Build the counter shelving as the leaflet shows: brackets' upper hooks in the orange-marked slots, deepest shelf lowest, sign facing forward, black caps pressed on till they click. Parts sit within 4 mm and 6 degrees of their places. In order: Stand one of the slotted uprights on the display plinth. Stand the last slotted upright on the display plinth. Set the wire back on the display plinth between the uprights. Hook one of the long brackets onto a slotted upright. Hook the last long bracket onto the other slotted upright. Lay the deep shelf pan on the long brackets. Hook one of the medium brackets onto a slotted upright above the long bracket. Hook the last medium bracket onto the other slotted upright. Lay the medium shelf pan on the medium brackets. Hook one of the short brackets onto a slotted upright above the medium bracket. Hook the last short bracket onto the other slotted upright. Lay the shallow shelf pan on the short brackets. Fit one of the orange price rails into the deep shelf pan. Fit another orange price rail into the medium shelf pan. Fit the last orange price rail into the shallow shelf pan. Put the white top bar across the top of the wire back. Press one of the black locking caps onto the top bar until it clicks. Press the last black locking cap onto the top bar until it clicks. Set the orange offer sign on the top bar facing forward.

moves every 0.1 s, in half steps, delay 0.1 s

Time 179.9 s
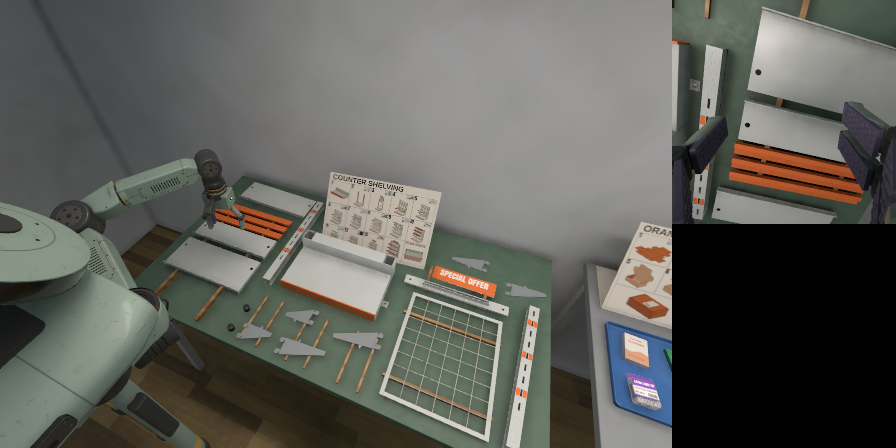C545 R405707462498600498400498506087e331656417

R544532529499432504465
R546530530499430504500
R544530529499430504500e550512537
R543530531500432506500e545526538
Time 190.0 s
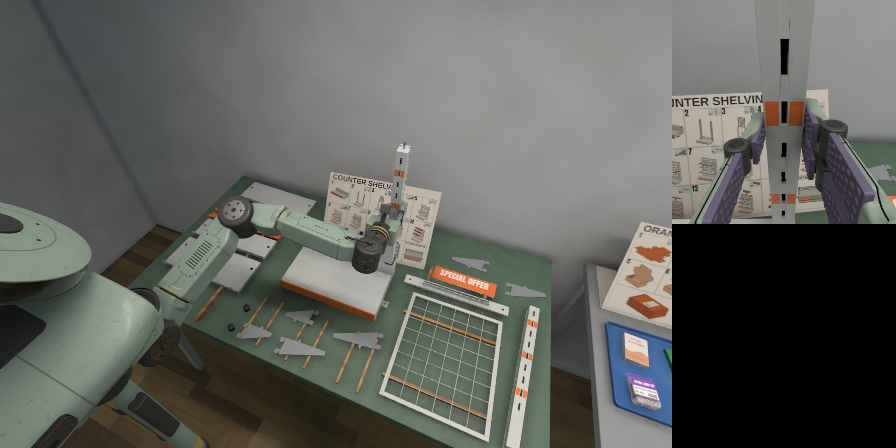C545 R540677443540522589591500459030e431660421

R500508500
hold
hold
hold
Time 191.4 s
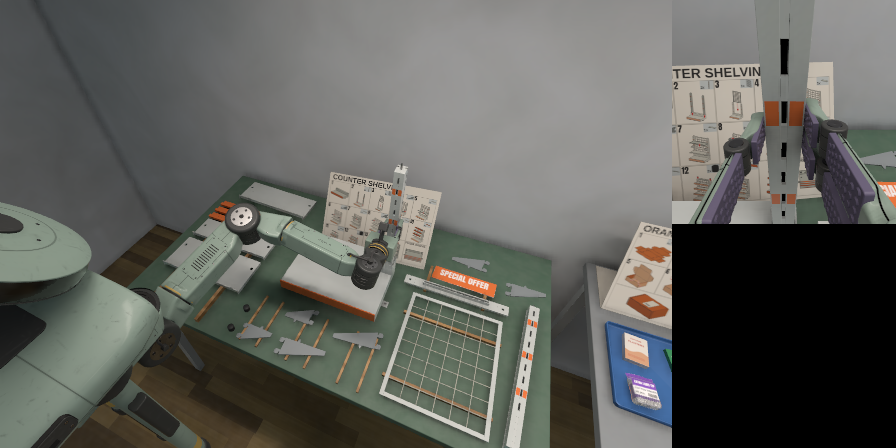C545 R541695443540521589591500459030e433669423

Re503494497
hold
R500500500
hold
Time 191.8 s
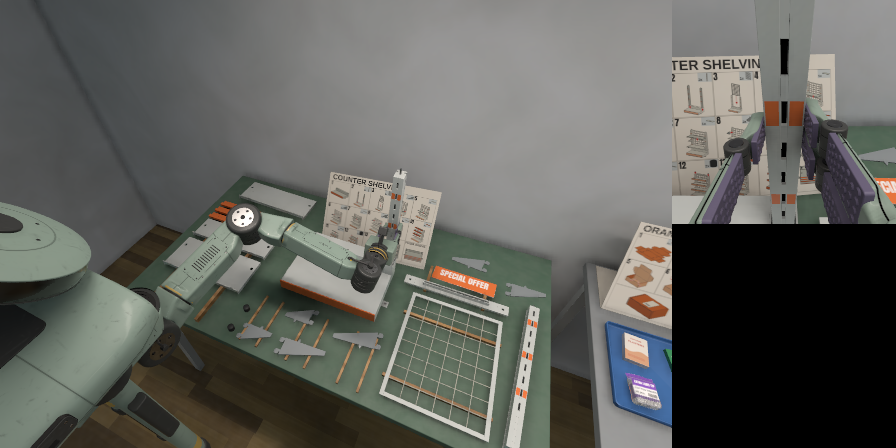C545 R540697443540521589591500459030e433668422

R500500500500500500516
hold
hold
hold
R500502500
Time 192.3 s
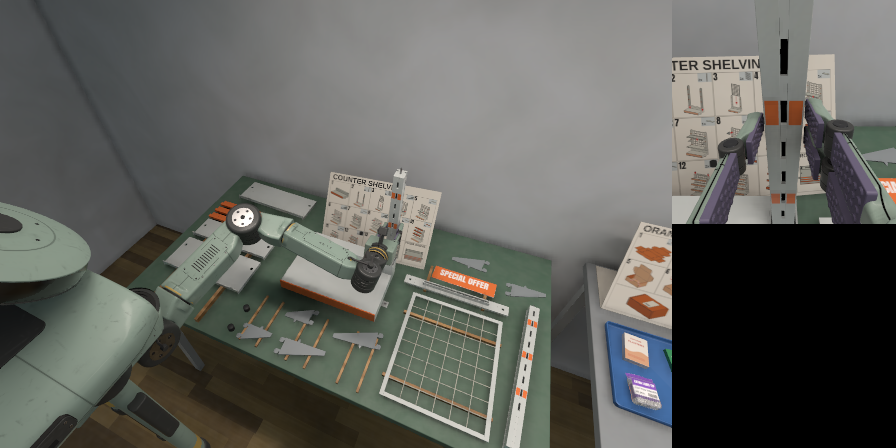C545 R540697443540521589591500459044e434668422

hold
R499500498
R494496486
R487494471
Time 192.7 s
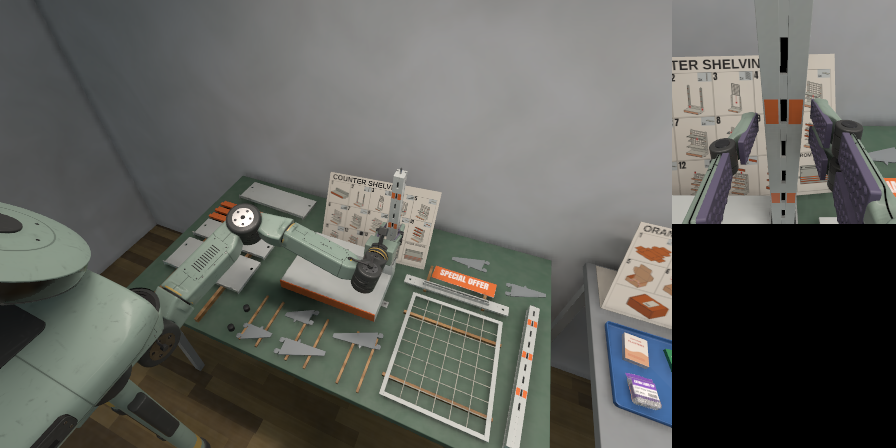C545 R540697442540521589591500459046e433668422

R482490460
R481490457
R484490462
R487494473
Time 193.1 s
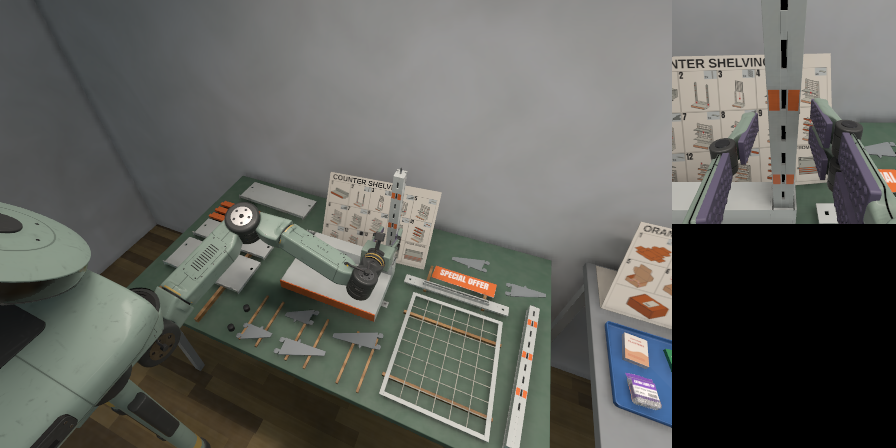C545 R537695434540521589591500459046e433666422

R494496486
hold
hold
hold
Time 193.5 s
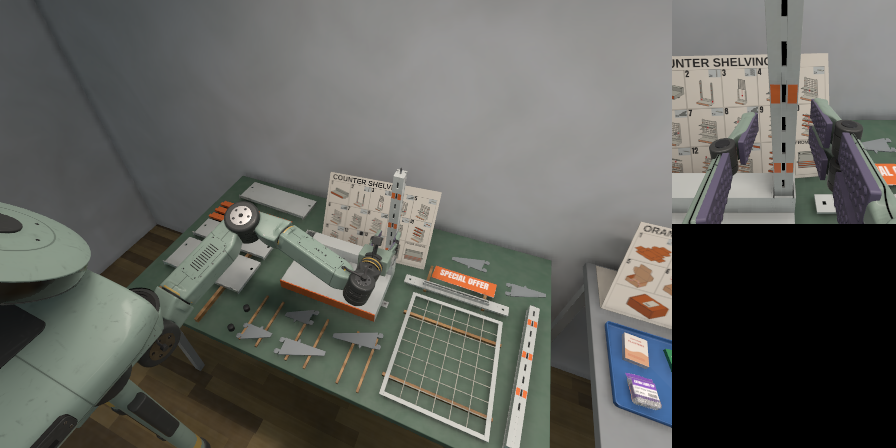C545 R535695432540521589591500459046e434666422

hold
hold
R499502502
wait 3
B500499500
B500496500
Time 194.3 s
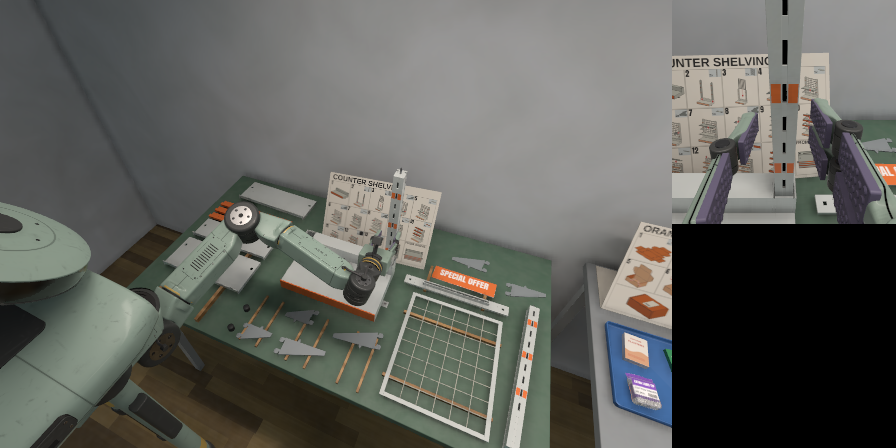C545 R535695432540521589591500459046e434666422

B500492500
B500487500
B500483500
B500479500
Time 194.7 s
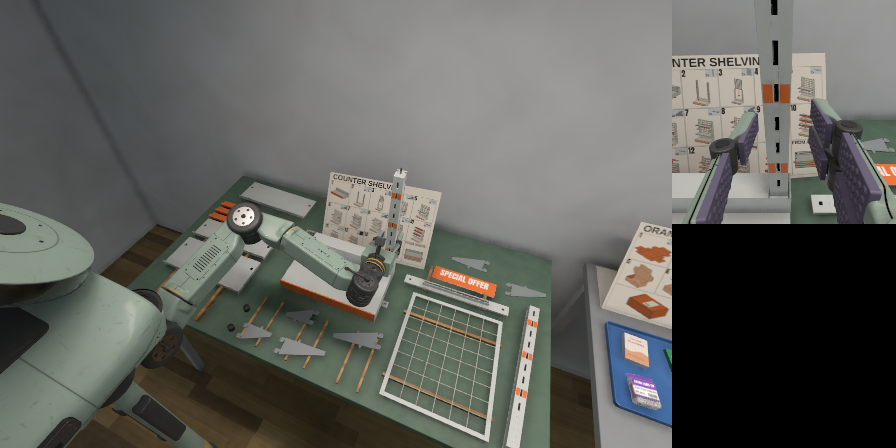C545 R539695430540521589591500459046e438666420

B500475500
B500471500
B500468500
B500465500
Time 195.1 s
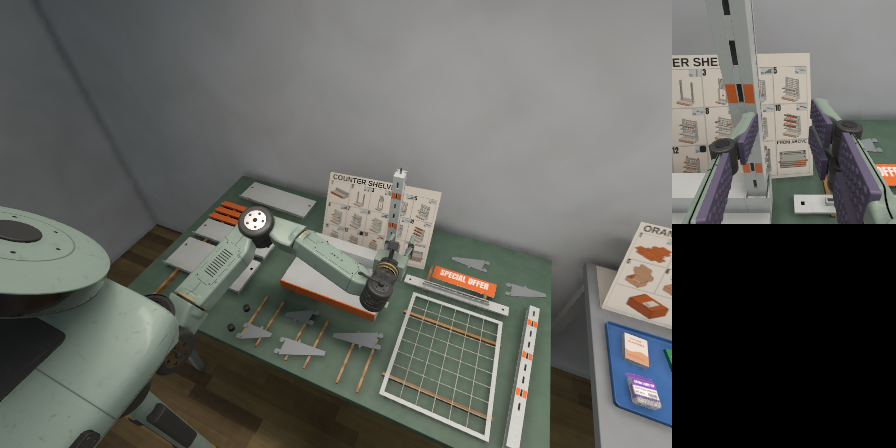C545 R549695426540521589591500459046e448666415

B500462500
B501460500
B501458500
B500457500
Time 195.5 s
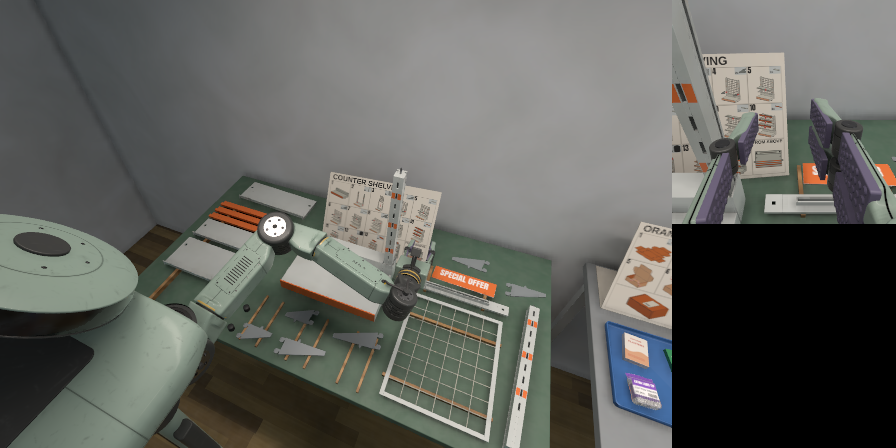C545 R564695419540521589591500459046e464666408

B500455500
B500455500
B501454500
B501455500
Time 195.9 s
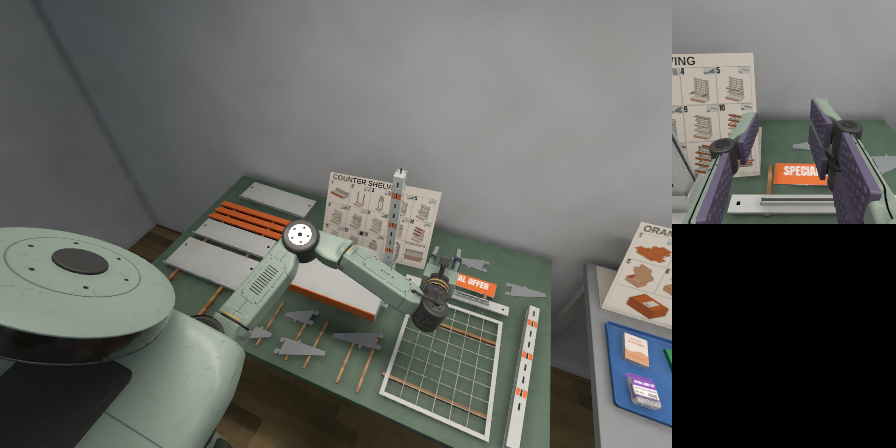C545 R581695412540521589591500459046e481666400

B500455500
B500456500
B500458500
B500459499
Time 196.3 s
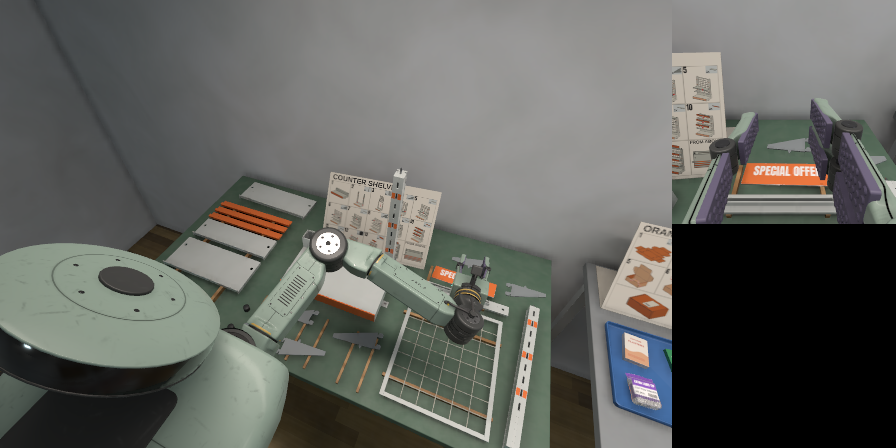C545 R598695404540521589591500459046e498666393

B500461499
B501464500
B501467500
B500470500
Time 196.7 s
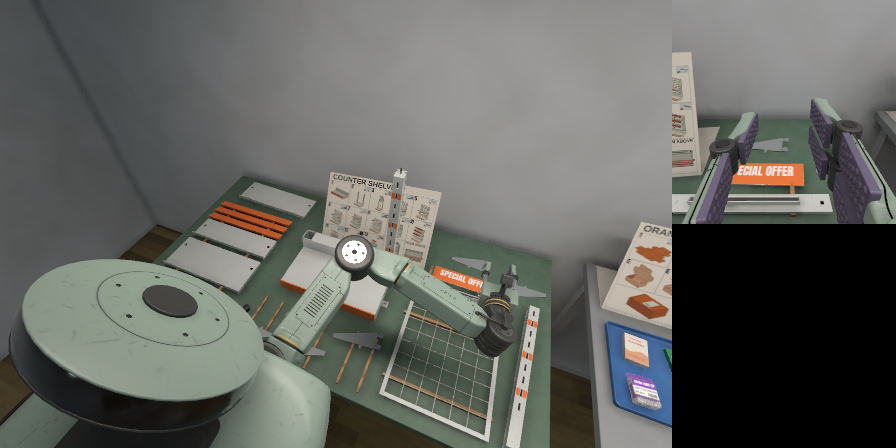C545 R613695397540521589591500459046e512666386

B500473500
B500477500
B500482500
B500485500
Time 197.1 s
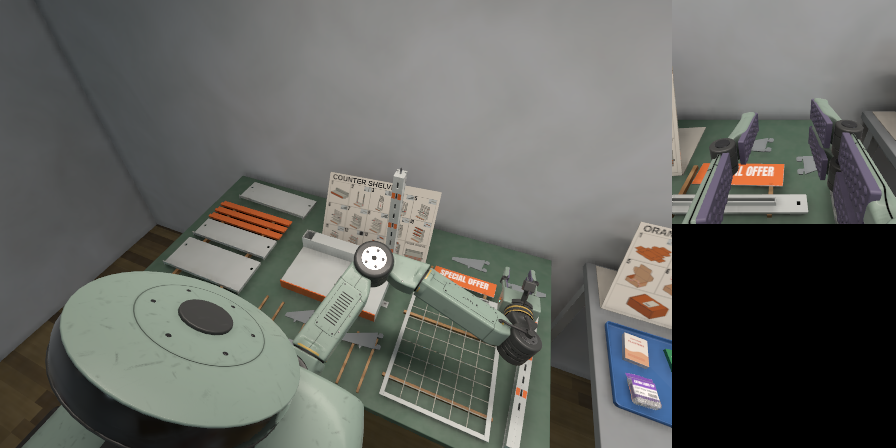C545 R623695393540521589591500459046e521666382

B500490500
B500494500
hold
hold
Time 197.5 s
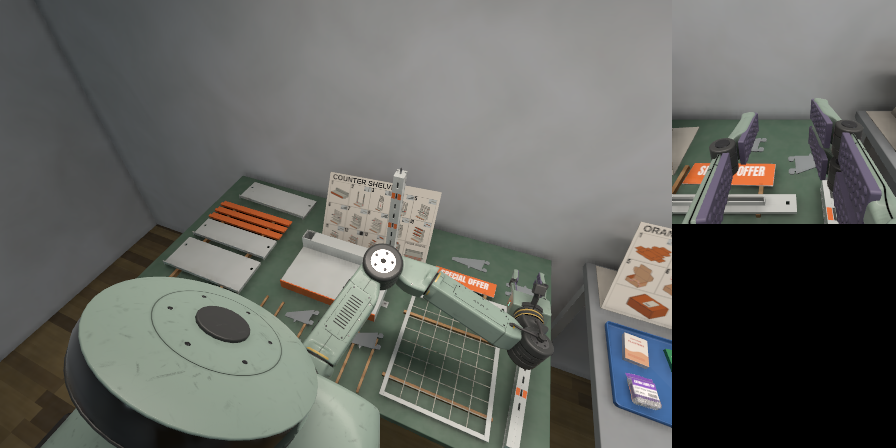C545 R626695391540521589591500459046e524666381

hold
hold
R502512492493500504503
R504524485483500510500
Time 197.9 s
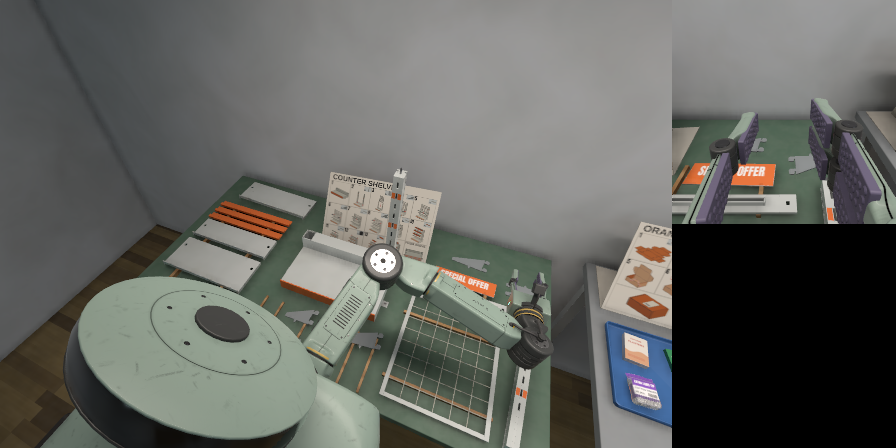C545 R626696391540523589591500459046e524666381

R509540476471502515500
R511552468464502517500
R513566460454502522500
R516578450444502528500
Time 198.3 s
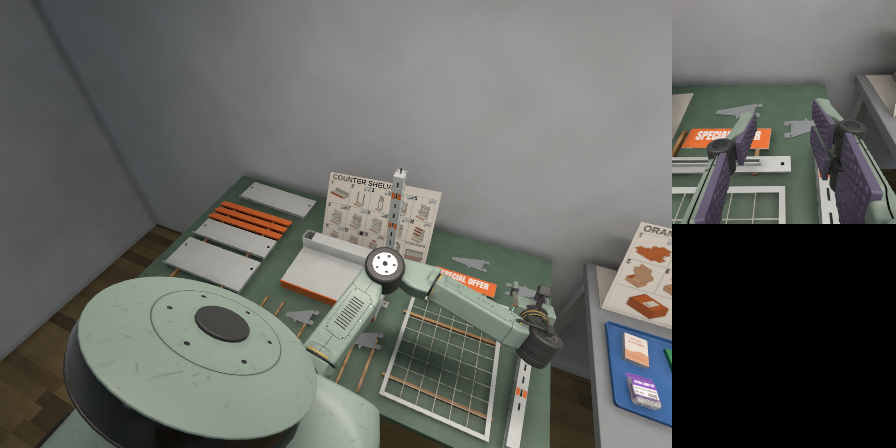C545 R628706384536549579591501458049e527671380

R517584447439502531500
R516586444437502530500
R516584444440502529500
R516584444437504530500
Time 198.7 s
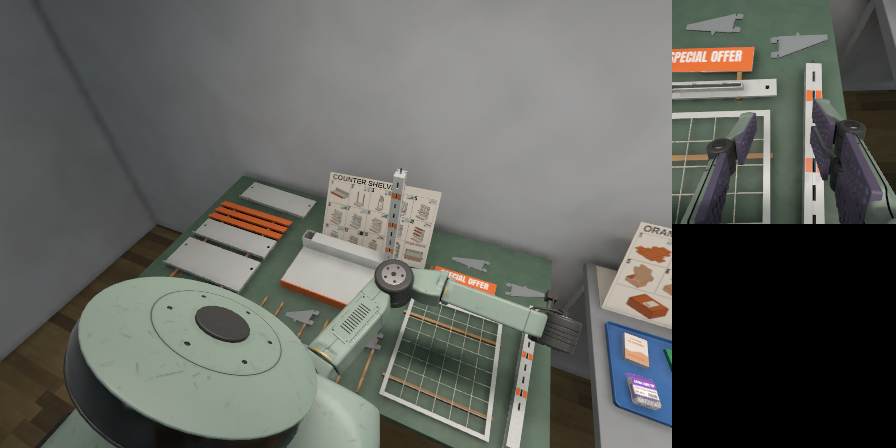C545 R631724373522585549590502456049e534681376

R515576448443504525500
R513566454450504523500
R511554461460504518500
R509544469467502516500
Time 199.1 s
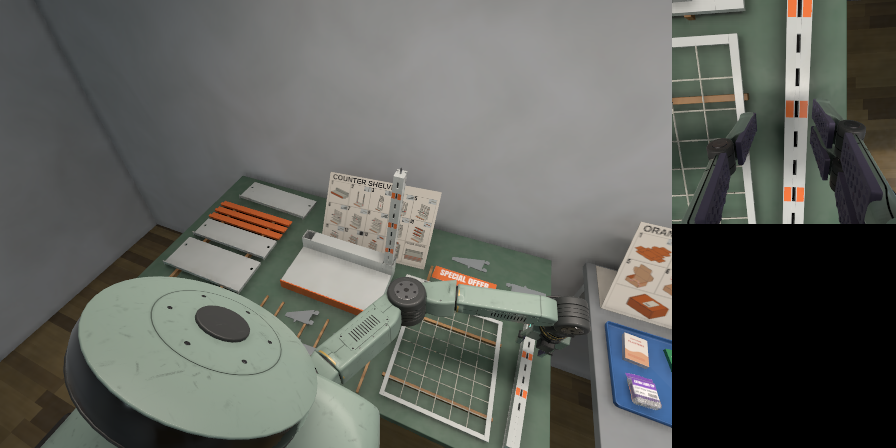C545 R634738363506599514588501453049e542690369

R505532481476500510500
R504522487484500506500
R502510494491500502500
hold
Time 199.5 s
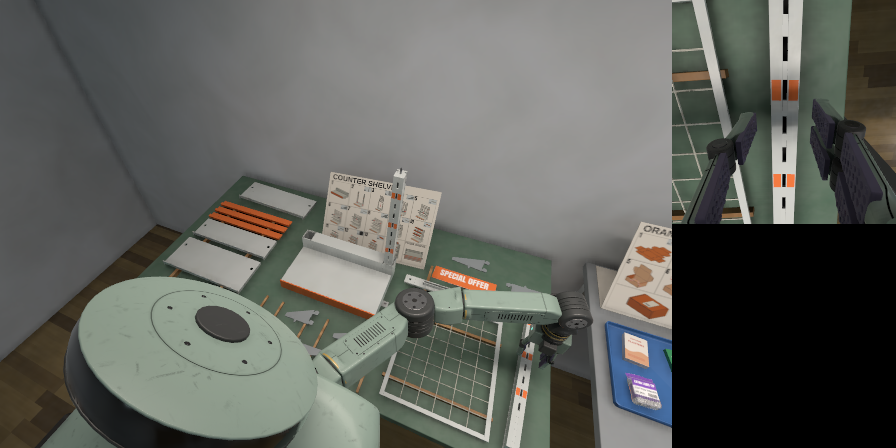C545 R635743360500600500588500452049e545692365

R500500500
R500500500
R500504500
R500520500
R500538500
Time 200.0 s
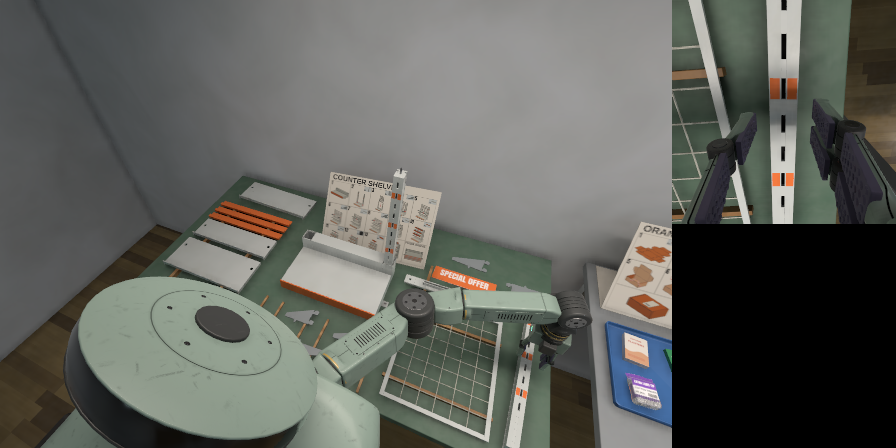C545 R635744360501600500588500452049e545693365

R501546502499502502500
R502542501
R500534500
R498526499
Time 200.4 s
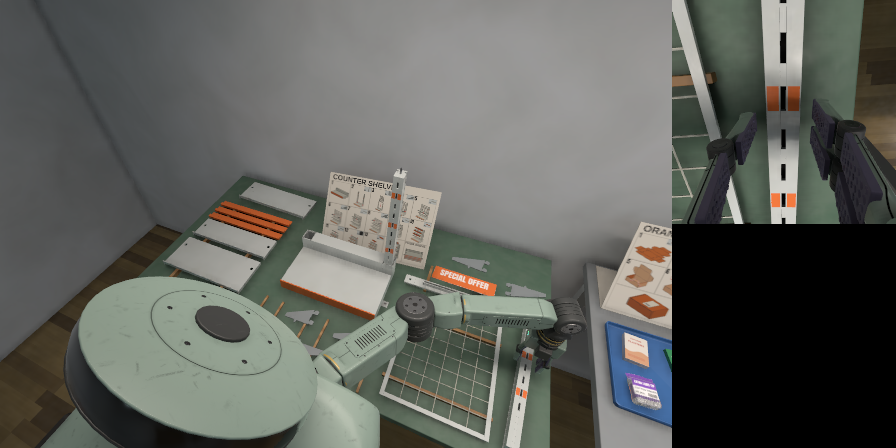C545 R635753360500600500587500451049e545697364

R499516502
hold
hold
R500500500500500500468
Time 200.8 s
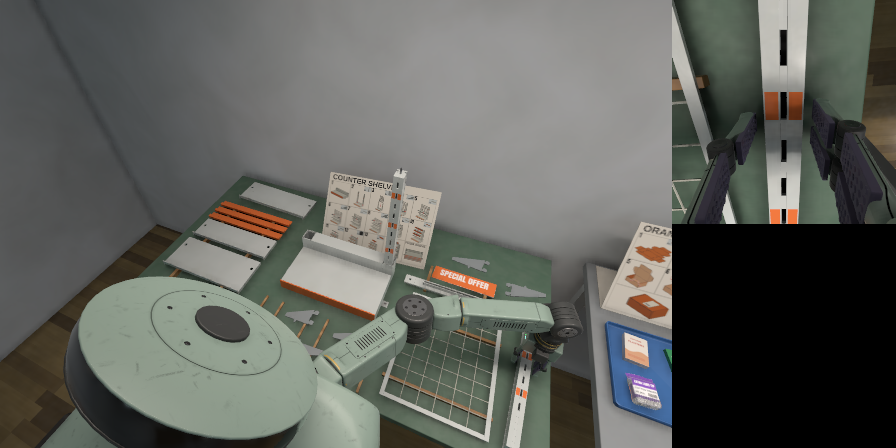C545 R635756360500600500587500452049e545698364

R500500500
hold
hold
hold
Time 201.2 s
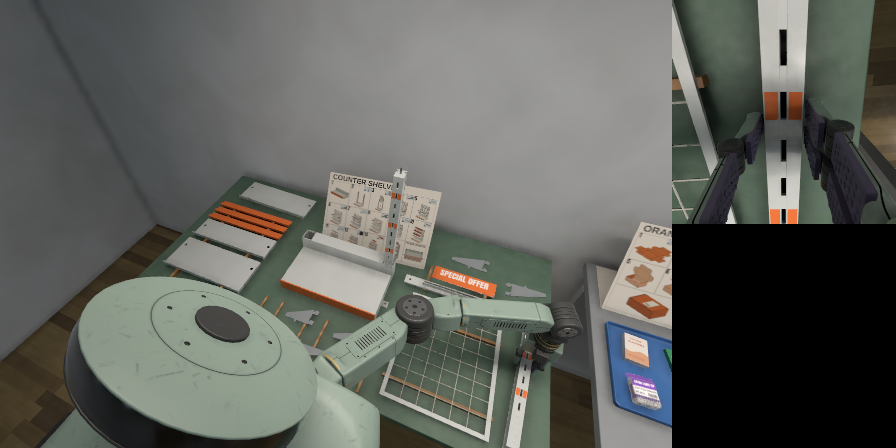C545 R635756360500600500587500452030e545698364

hold
hold
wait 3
R500498500
R500486500
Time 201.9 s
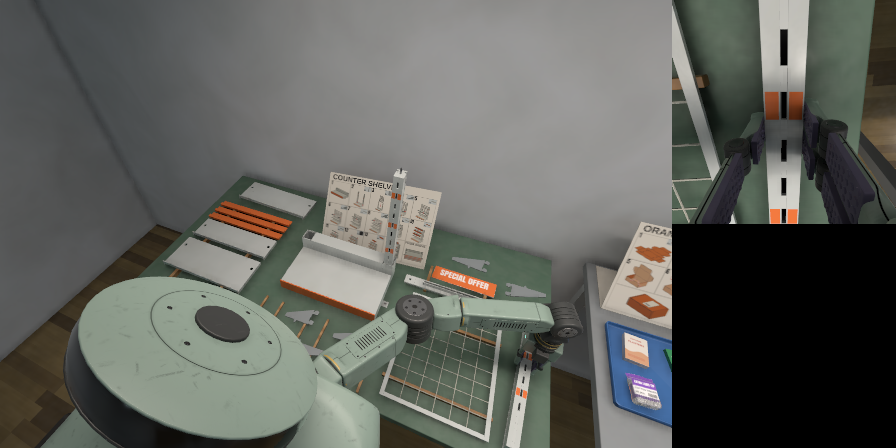C545 R635756360500600500588500452029e545698364

R500470500
R501452498
R501440498
R501448498
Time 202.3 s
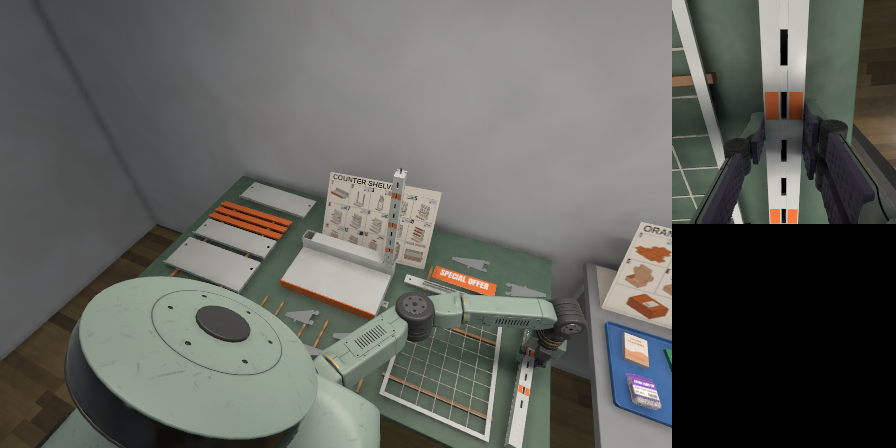C545 R635748360500600500587500452029e545694365

R500460500
R498480499
hold
R500496500
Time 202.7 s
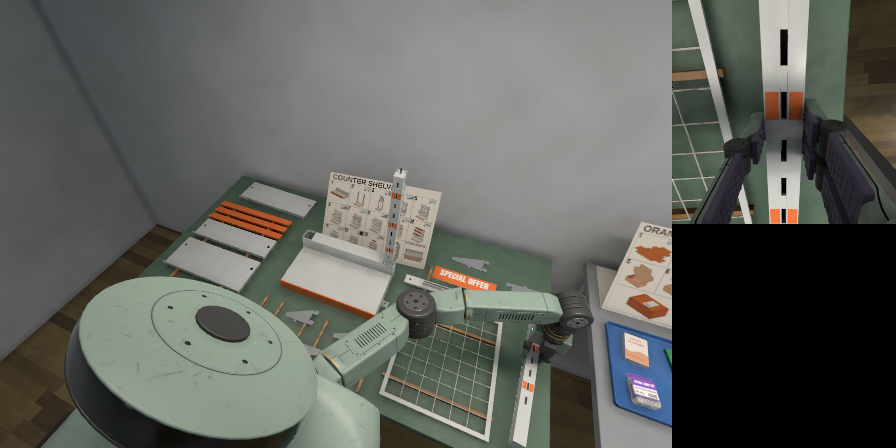C545 R635743360500600500587500451029e545692365

hold
R496494501500500500500
R476486510505502497500
R452474522510504493500
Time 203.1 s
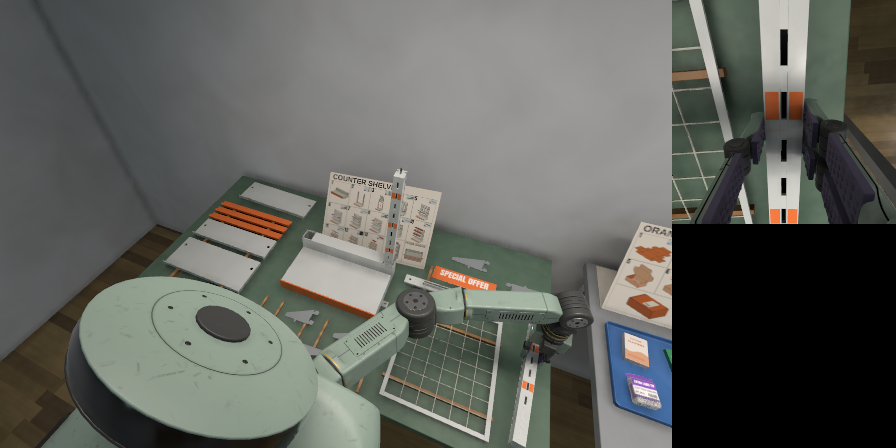C545 R634742360501600502587500451029e543692367

R429462532513508489500e421500582
R413456538515510490500e408498582
R399450542518510488500
R392444542518510488500
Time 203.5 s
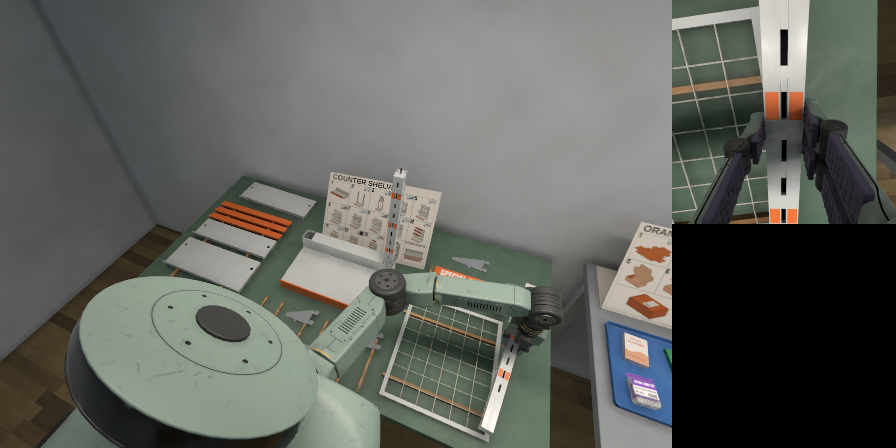C545 R617734368511598515584499446029e525691384

R384440544522508488500
R389438541522506488500e382448552
R387436539522506489500e376438542
R386436534521504491500e384454530
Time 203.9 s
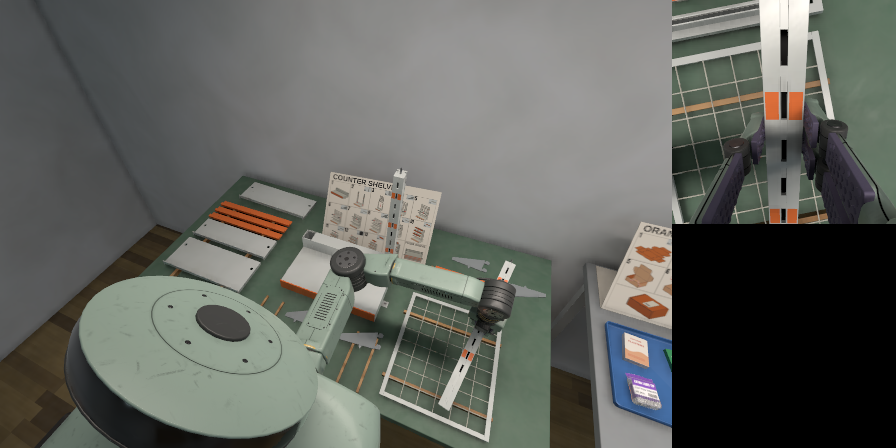C545 R593722377523593530581499441029e499682397

R389432531521500491500e387452518
R388428529523498492500e378426505
R390428521521494493500e388428493
R392422515523490494500
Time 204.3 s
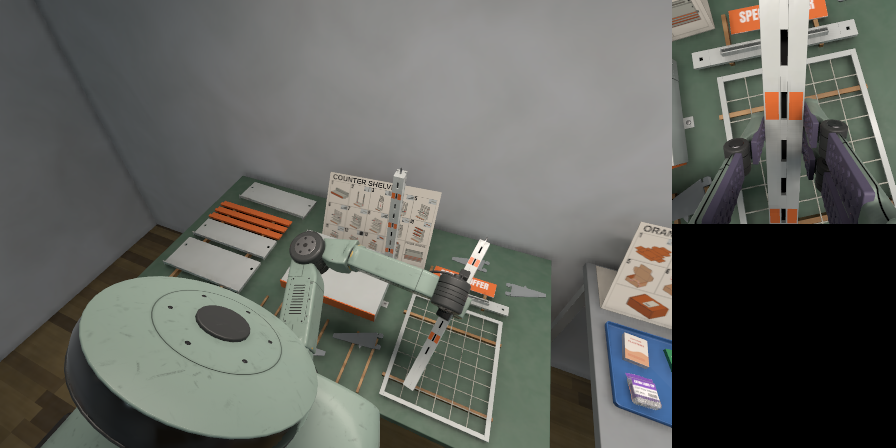C545 R570708383529585545581503442029e474670398

R394416508522484496500e411434477
R396414502521478498500e417412462
R395416510519476497500e416426458
R397422525522476496500
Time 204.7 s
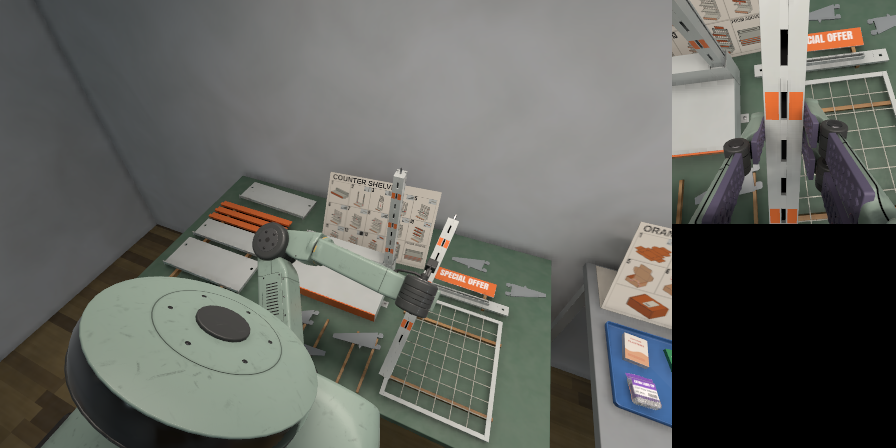C545 R548692384524576561588509454029e455656392

R399434548523482492500
R398444569526486491500
R399454584524490488500e357522439
R406462590524494488500e362534430
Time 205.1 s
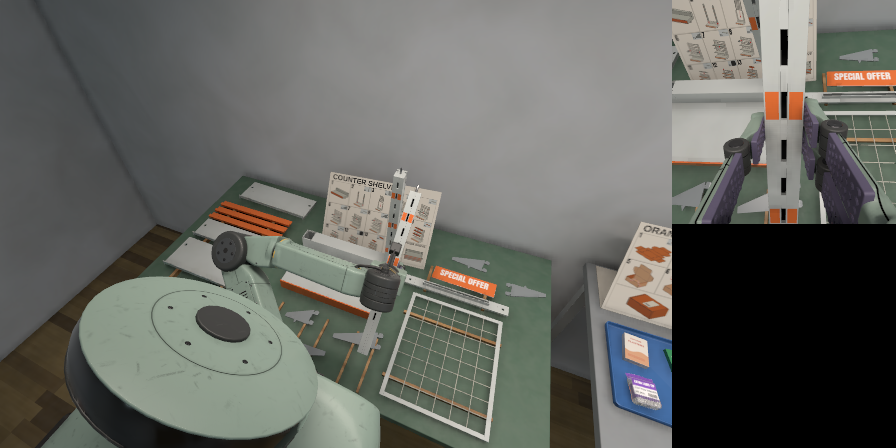C545 R527680397523562575593509465029e430658383

R412466592524496488500
R415472596522498488500
R414476600522500488500
R415478603522500488500
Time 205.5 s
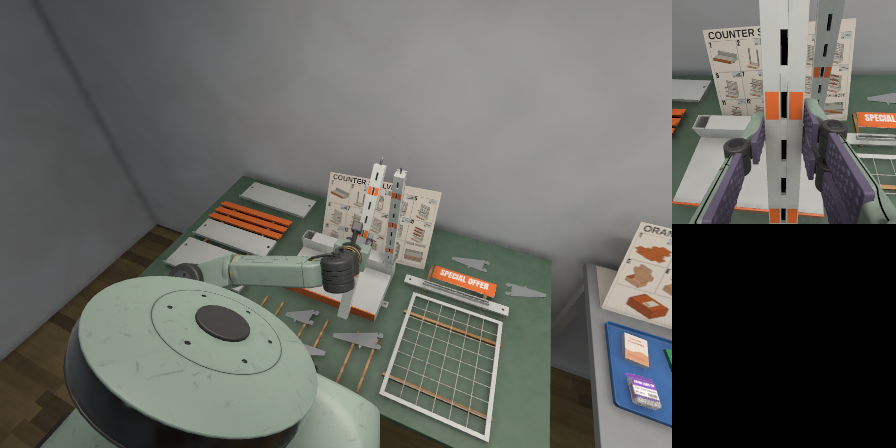C545 R509675417527546584594507466029e407674370

R419480602523502486500
R423482603523502486500
R420484608523504486500e467594449
R422486607522504488500e478584459
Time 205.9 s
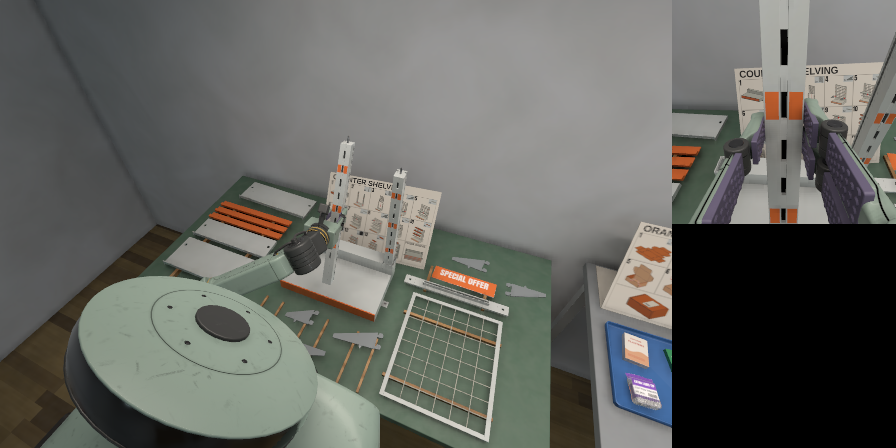C545 R493672439532529590594504465029e397695358

R422486609522504488500e496592476
R426488606522506488500e508584488
R428490607522506488500e510566493
R432494601520506487500e509544496
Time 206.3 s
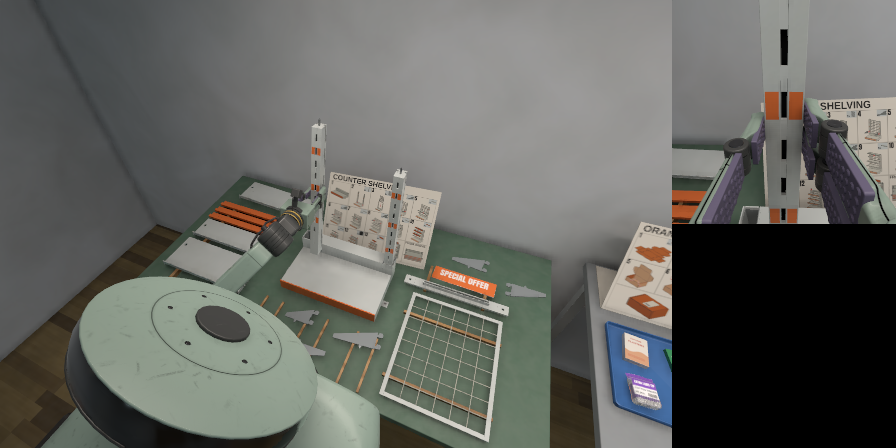C545 R477669462538511592592502462029e397711354

R445504584518504488500e510532501
R459518565513504491500
R480528536507502496500
R494534513
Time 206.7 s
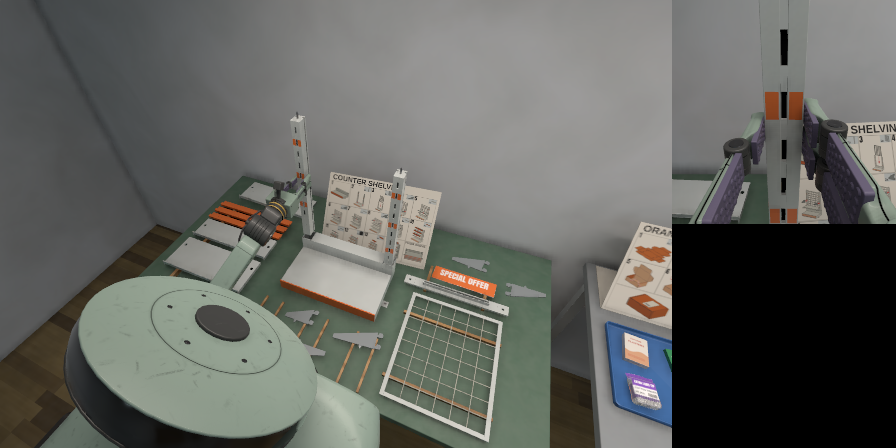C545 R467673476541500591591501459029e398717354

R504522501
hold
hold
hold
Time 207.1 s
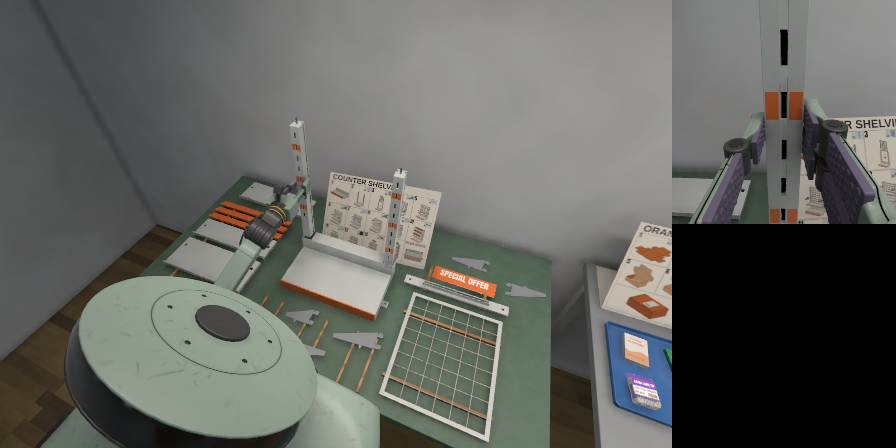C545 R467676476540500591591501460029e399719354

R501504498
R501508498
R501510498
R501508498
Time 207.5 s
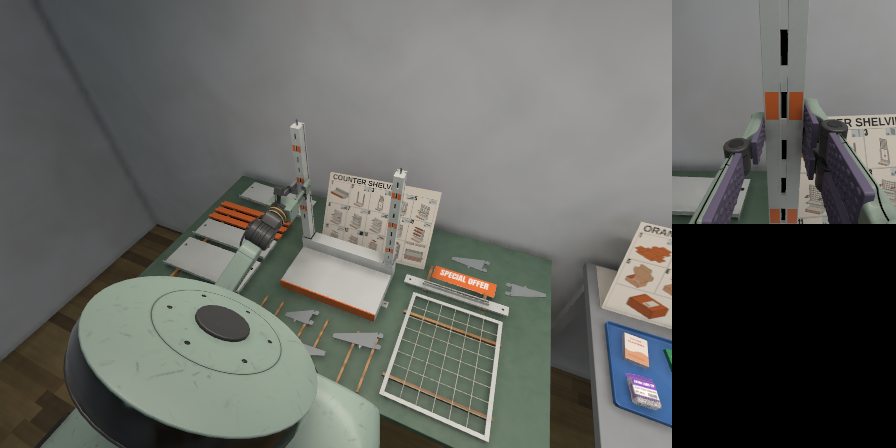C545 R468678476541500591591500459029e399721353

R501508498
R500506500
R500502500502500499500
hold
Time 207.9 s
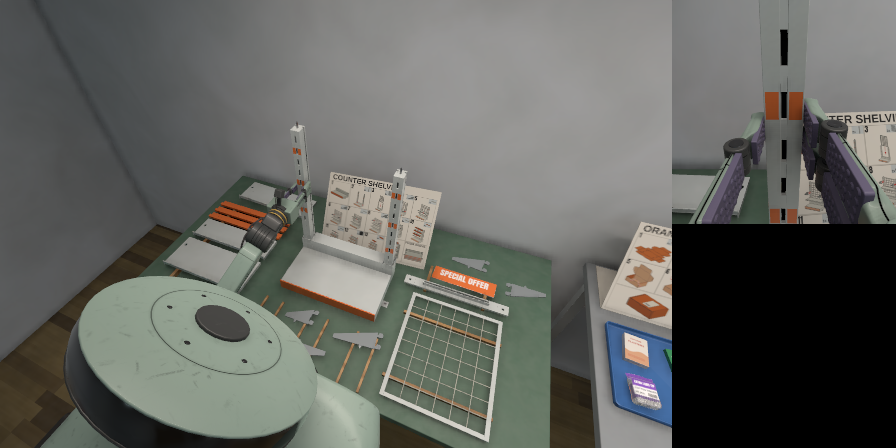C545 R468680476540500591591500460029e400722353

hold
hold
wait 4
R500516500
R500538500
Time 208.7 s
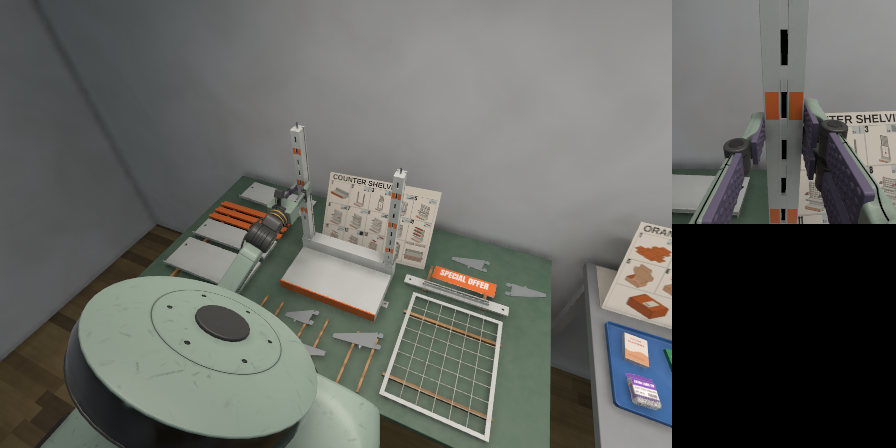C545 R468680476540500591591500460029e400723352

R498556499e505536481
R498558499
R501552498
R500546500
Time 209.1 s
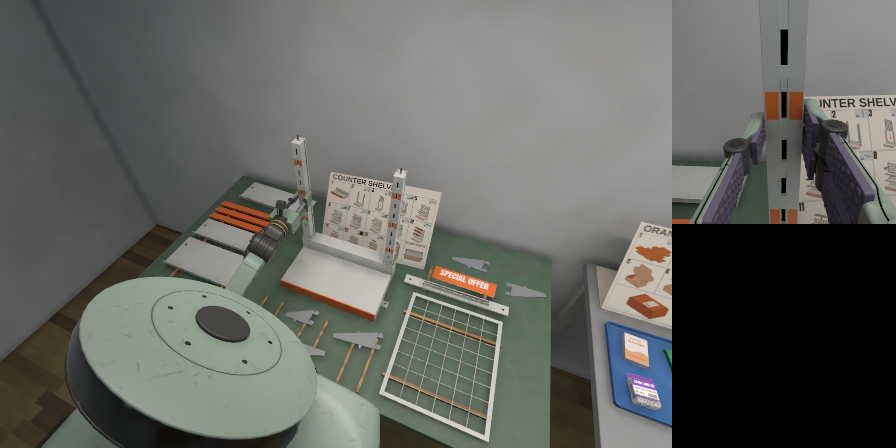C545 R467692476540499591591500460029e402731348

R500534500
R500522500
R501508498
hold
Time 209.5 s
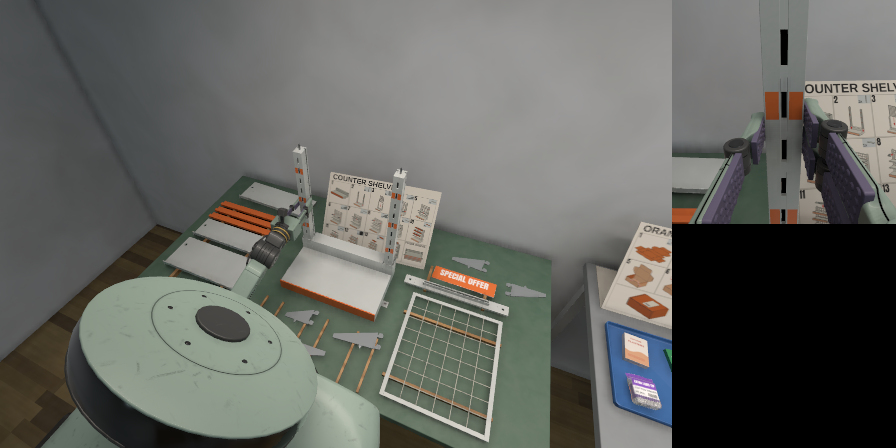C545 R468698476540499591591500460029e403735347

R500498500
hold
R500498500500500500516
hold
hold
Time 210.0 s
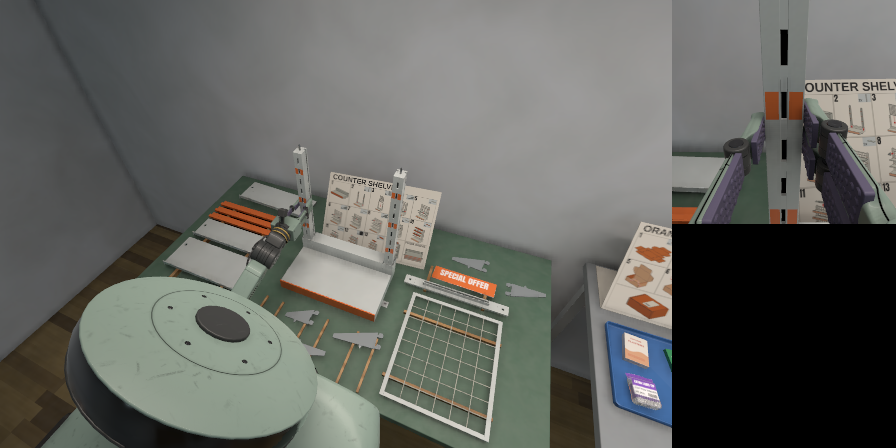C545 R467698476540499591591500460033e403734347

R500504500
hold
hold
R499500498
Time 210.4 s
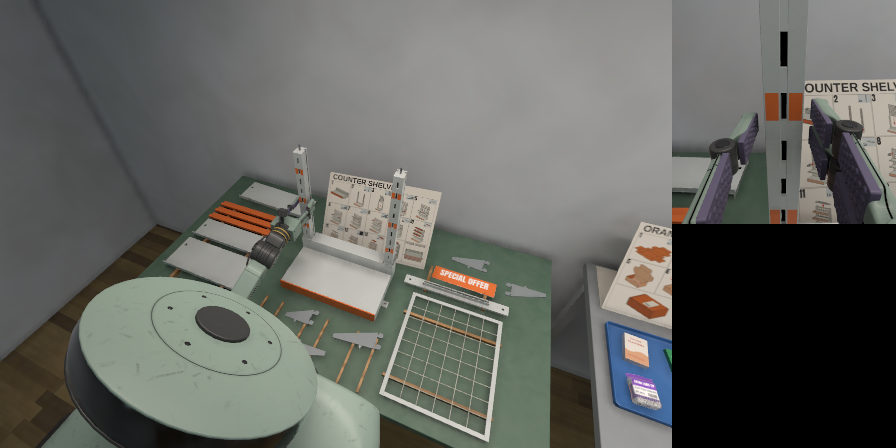C545 R467698476540499591591500460046e403735347

R494500486
R487500471
R482500460e482500460
R481500455e480496455
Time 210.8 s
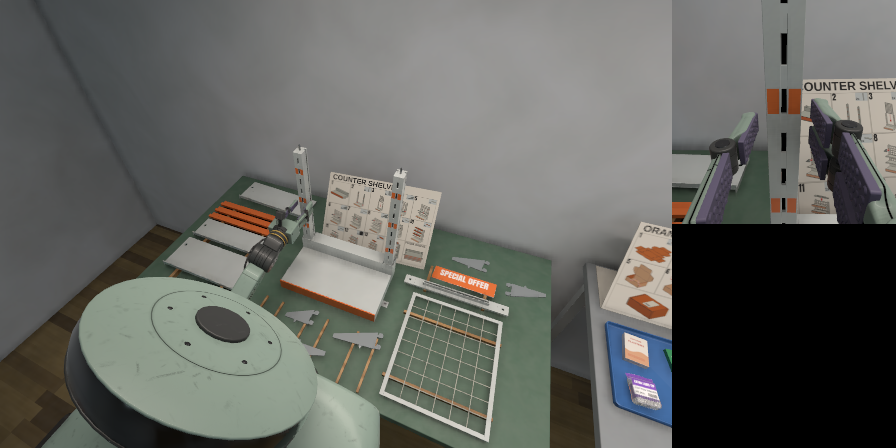C545 R465698470540499592592500460046e401736342

R484500462
R489500472
R494500486
hold
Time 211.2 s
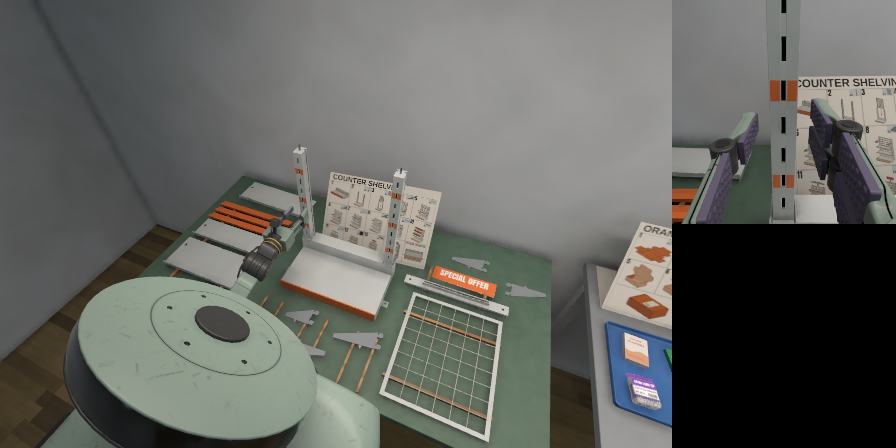C545 R462698464540499592592500460046e399736335

hold
hold
hold
R518508488495502509540
R541516474493504519540
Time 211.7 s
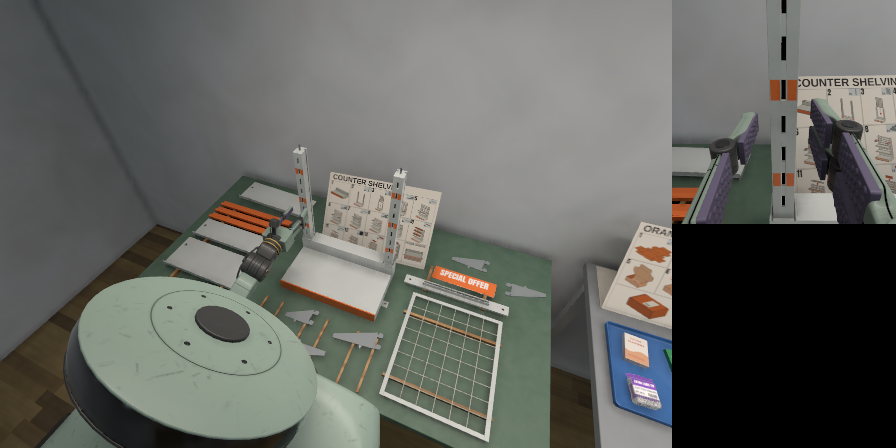C545 R464699464541501591591502459046e398735335

R566526458489506530540
R581534450485508537540e484460518
R595538442482510543540e480438534
R603542438481512546540
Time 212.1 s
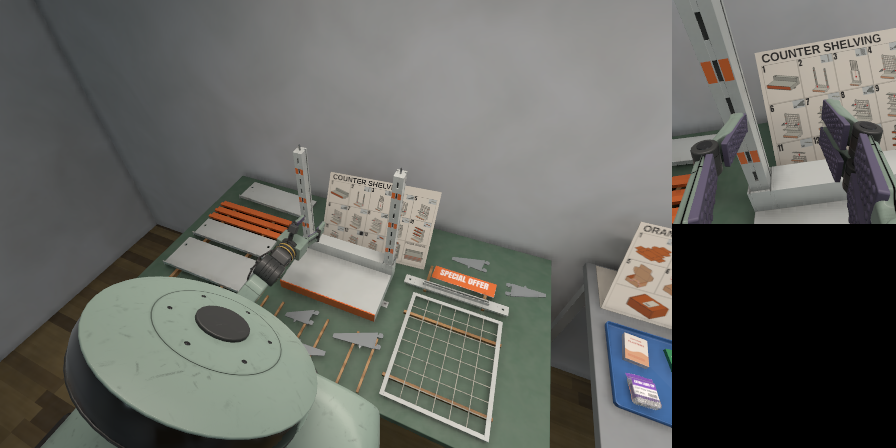C545 R480705453543521588586520453074e396728339

R605542436480514548540
R605544438478516548532
R608546435478518548500e524406600
R603544438479518544500e543406606
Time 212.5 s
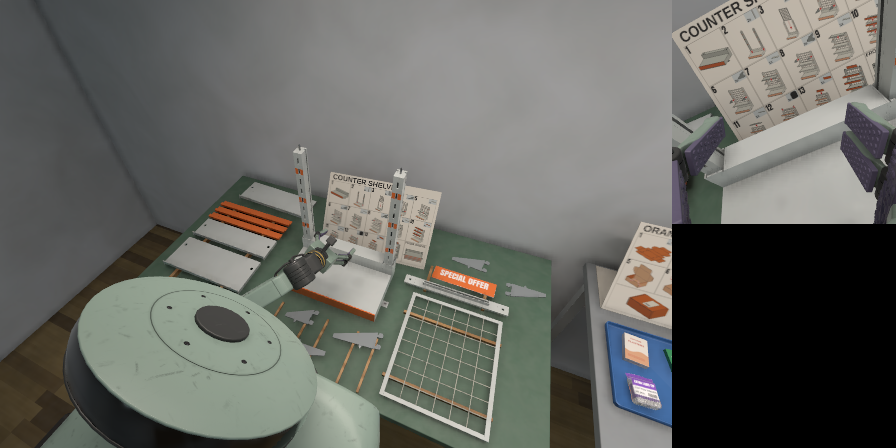C545 R502715440540547578569540440109e398711356

R605544438479520544500
R609544437479522544500
R608546441478524542500
R607546443476526541500
